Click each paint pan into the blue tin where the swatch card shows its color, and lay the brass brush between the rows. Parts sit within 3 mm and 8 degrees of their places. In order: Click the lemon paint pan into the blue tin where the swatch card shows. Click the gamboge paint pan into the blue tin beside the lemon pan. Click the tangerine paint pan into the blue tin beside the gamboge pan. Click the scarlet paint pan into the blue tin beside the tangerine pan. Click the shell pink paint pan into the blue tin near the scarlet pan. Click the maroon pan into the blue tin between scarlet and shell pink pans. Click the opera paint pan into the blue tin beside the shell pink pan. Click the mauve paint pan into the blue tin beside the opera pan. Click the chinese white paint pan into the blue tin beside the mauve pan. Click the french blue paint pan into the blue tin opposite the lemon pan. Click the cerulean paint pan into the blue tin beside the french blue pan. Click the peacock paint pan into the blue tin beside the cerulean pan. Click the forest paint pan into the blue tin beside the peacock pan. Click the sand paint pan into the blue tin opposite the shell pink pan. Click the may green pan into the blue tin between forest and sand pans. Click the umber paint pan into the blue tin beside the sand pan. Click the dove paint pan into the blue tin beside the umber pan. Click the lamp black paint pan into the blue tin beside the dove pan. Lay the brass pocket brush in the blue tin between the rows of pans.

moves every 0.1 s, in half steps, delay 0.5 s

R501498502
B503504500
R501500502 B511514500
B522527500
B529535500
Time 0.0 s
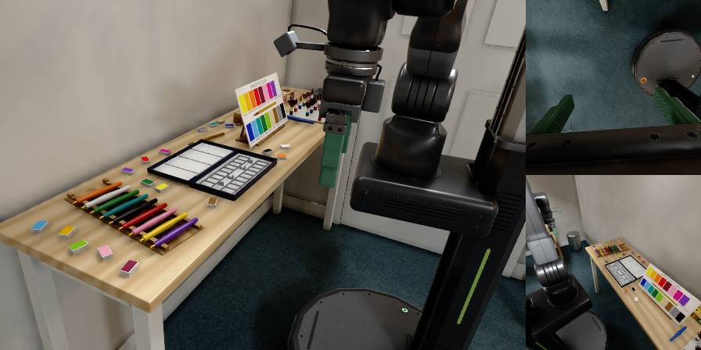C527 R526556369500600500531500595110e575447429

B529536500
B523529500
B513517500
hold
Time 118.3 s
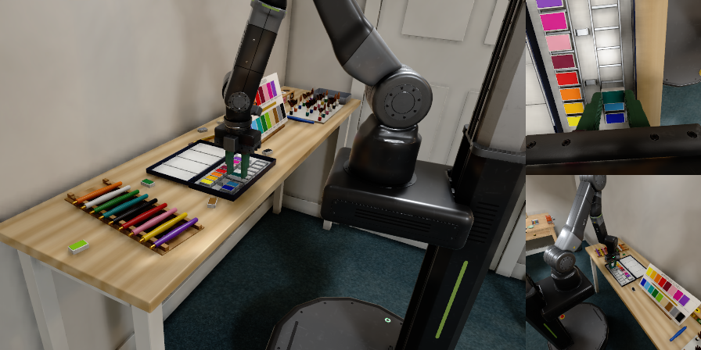C527 R488616475502600505590500457031e500468455

hold
R503498501
hold
R502500499
R503508501
R503516501
R503518501
R503516501
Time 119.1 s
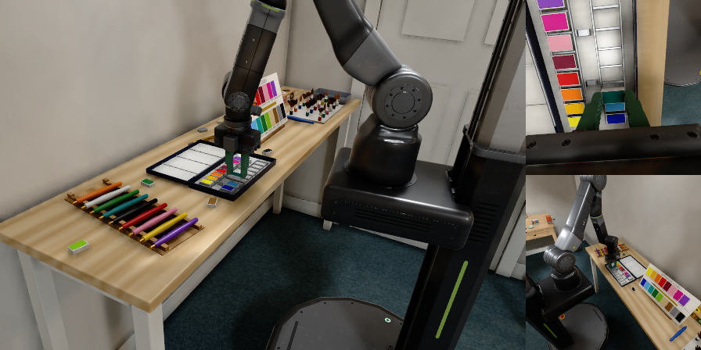C527 R488616476502600505590500457031e500468455

R502518499
R502522499
R502524499
R503526501
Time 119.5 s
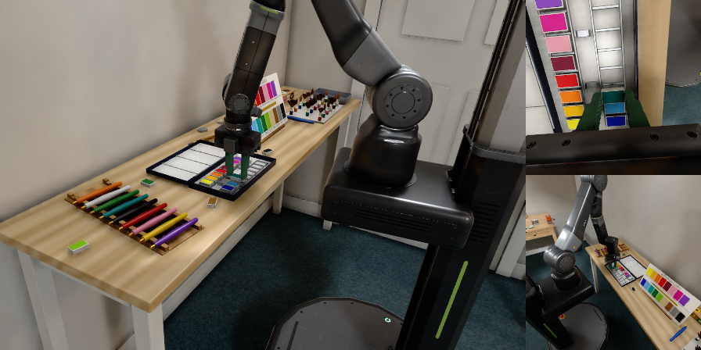C527 R488618476502600505590500457031e499469456

R503528501
R503526501
R502516499
R502504499
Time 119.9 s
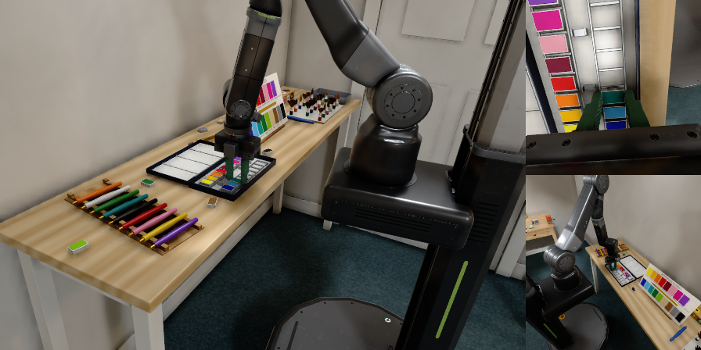C527 R488621476502600505590500457031e496472456

R502498499
R503490501
hold
hold
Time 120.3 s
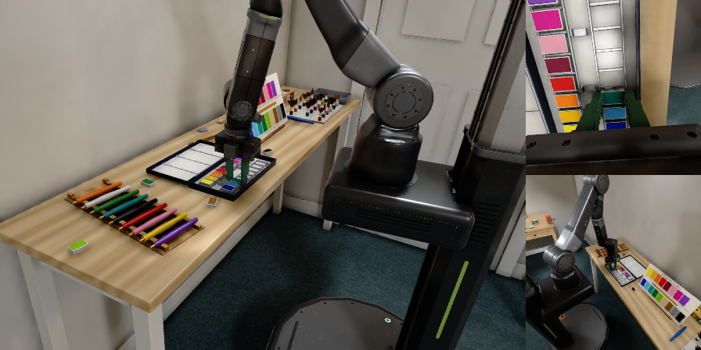C527 R488621476501600505590501457031e495473456

R502494499501502502500
hold
hold
R500494500501502502510
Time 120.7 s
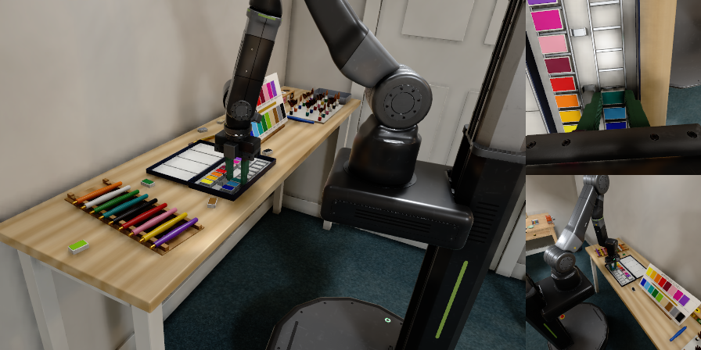C527 R488621476502600505590500457031e496472456

hold
hold
hold
hold
hold
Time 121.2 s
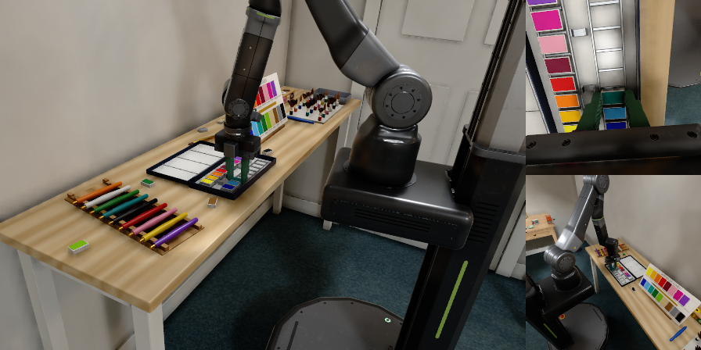C527 R488620476503600504590499457031e496472456

R502494499
R498480501
R489460499
R457448496498502501500
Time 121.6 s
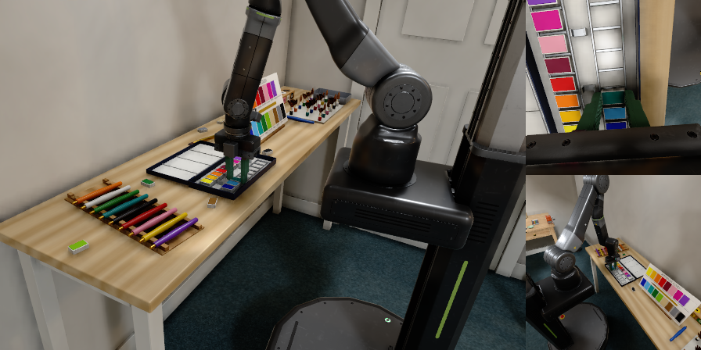C527 R488620476503600504590499457031e496472456

R422450493498504501500
R398466489498504501500
R391484487498506501500
R388496489497506503500
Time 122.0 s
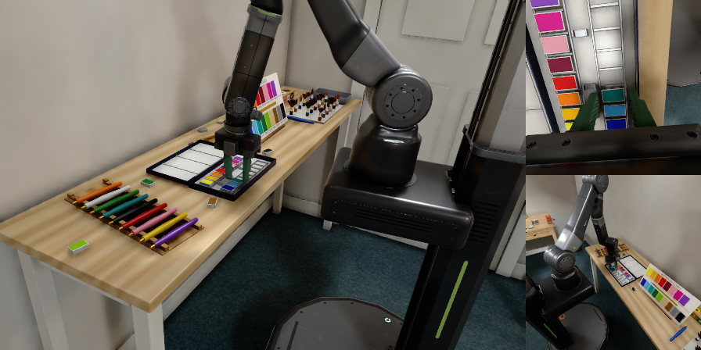C527 R488618476502600504590500456041e498470456

R388500489497504503500
R388504489498504501500
R390510488499504503500
R403520490499504503500
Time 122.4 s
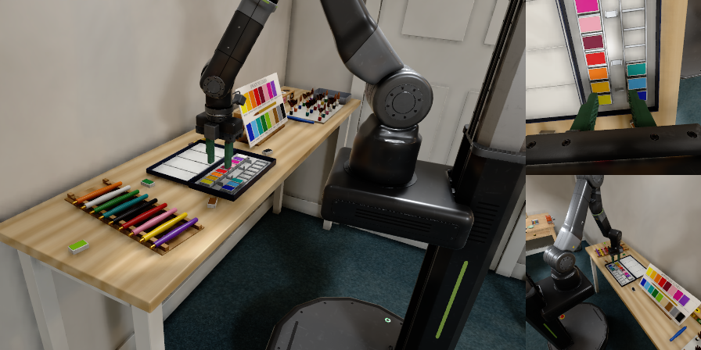C527 R473609474502600503589500454041e504465454

R422528493499504503500
R455530495
R483526499499502503500
R498514501
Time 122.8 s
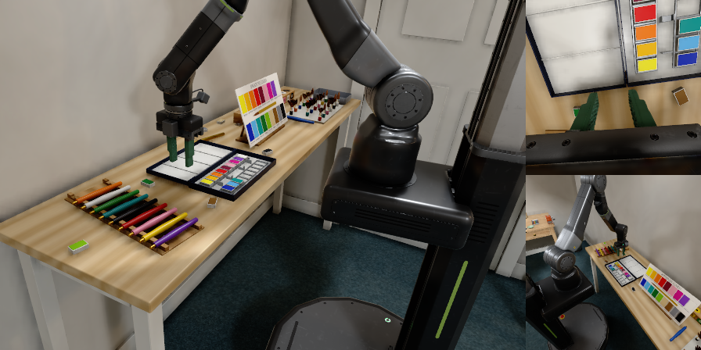C527 R449609472501600501587500451041e495472452

hold
hold
hold
hold
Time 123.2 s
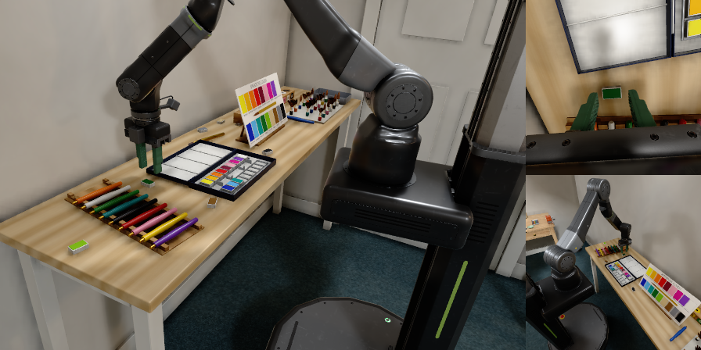C527 R432614470501600501586500449041e486483451

R502508499
R501518497
R499522498
R502520499497500499500
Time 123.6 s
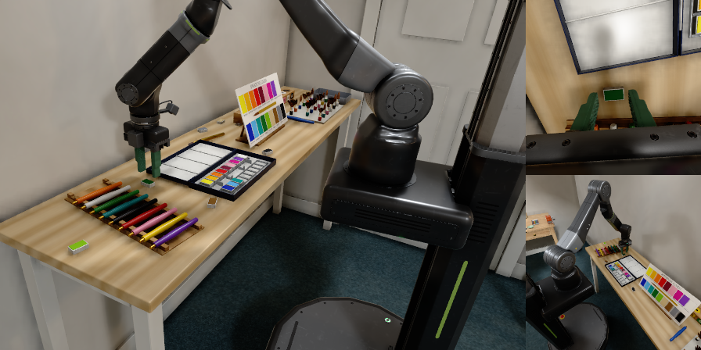C527 R432616470500600500586500448041e485484451

R503514501
R503508501
hold
hold
R502500499501500502460
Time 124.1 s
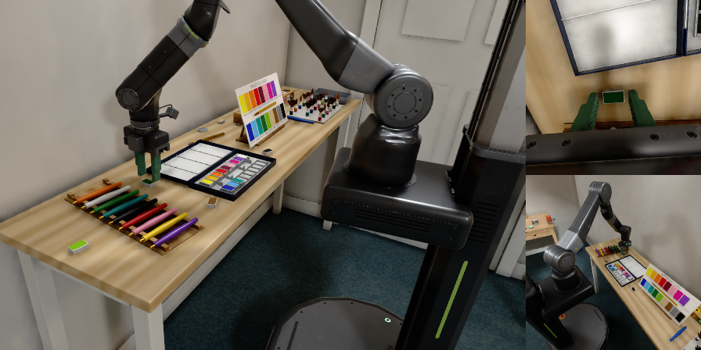C527 R431619470500600500586500448041e484486451

hold
hold
R501498502
hold
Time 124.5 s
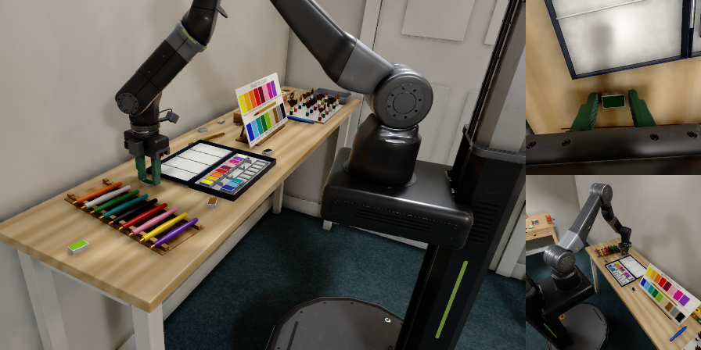C527 R431622470500600499586499448041e482488452

hold
hold
hold
R502480499
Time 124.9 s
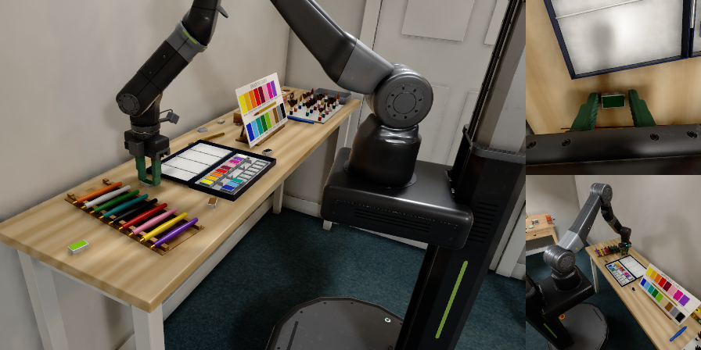C527 R431622470500600499586500448032e483488452

R509460501
R533442506500498500500
R563438514
R586452520500496500500
R599474522499494498500
R603490523501494497500
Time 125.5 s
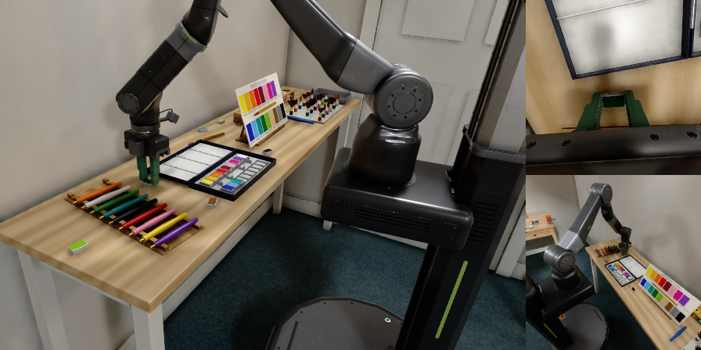C527 R431621470500600499586500448031e483487452

R606496524502496499500
R608498523500496500500
R608500523500496500500
R605506522500496500500
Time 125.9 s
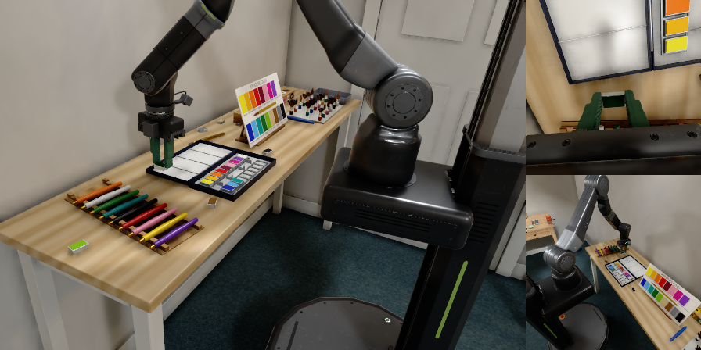C527 R443609472499600499586500450031e493475453

R601512521500496500500
R587522519502496499500
R570528516502496499500
R542528508
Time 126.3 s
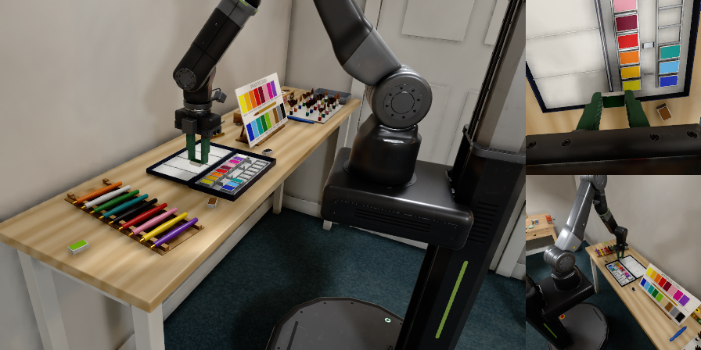C527 R465608477500600500588500453031e502467457

R520524502
R504514501
R502504499
hold
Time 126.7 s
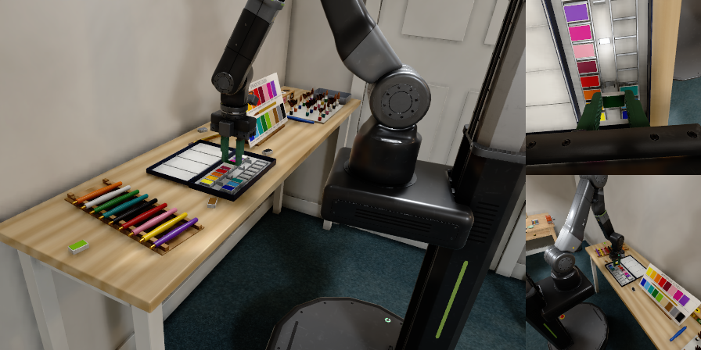C527 R486611482499600500590501456031e506464461

hold
R501508497500498500500
R503518495
R501520496
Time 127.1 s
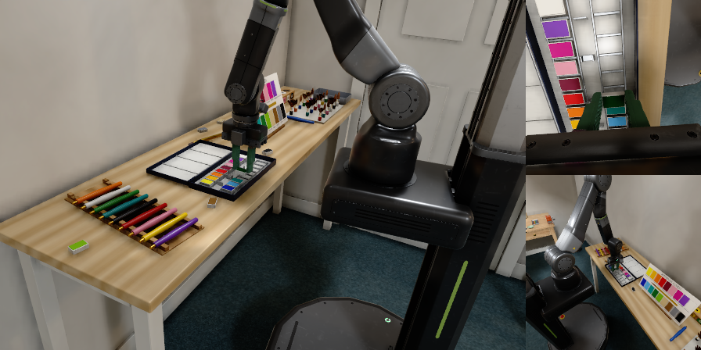C527 R491616483500600500590500457031e502467464

R501518497
R502518499
R502520499
R502524499
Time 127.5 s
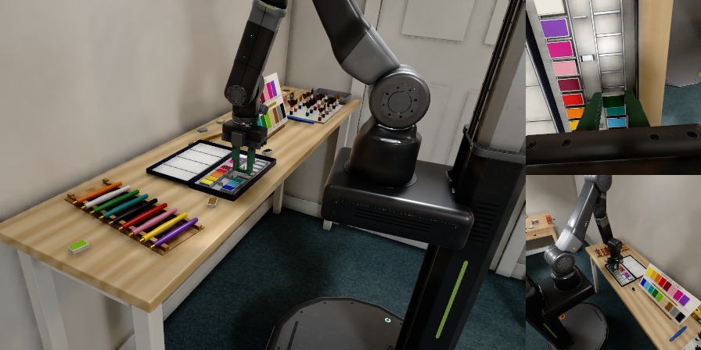C527 R491617483500600500590500457031e502468464

R502528499
hold
hold
R502516499
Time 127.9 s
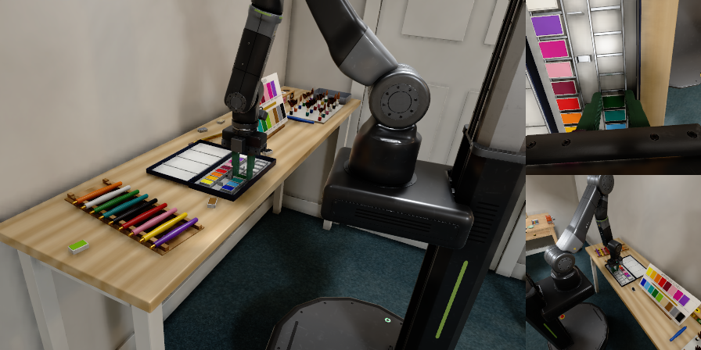C527 R491621483500600500591500458031e498471464

R502506499
R502500499
R502494499
R502492499
